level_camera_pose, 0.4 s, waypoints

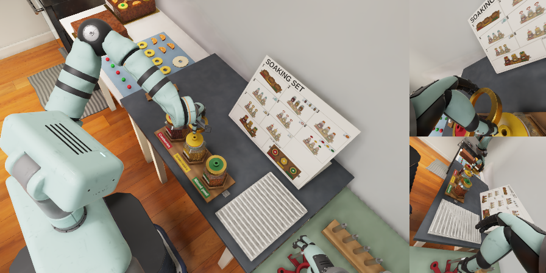R 256 692 77, 0 100 0, -9 0 100, 67, tips 13 0 104, 20 79 106, 6 79 106. L -7 733 526, 1 100 1, -30 1 -95, 63, tips 13 -1 105, 20 -76 106, 5 -76 105. Base. Camera 1745, 2 84 54, 100 -2 0
R564673269500600500491500600067t500500500i500500500m500500500 L498683381501600501470501405063t500500500i500500500m500500500 B500500500

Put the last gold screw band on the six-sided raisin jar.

Rm500501500 L495686371500600500471500404048t501476499i499514500m500510499
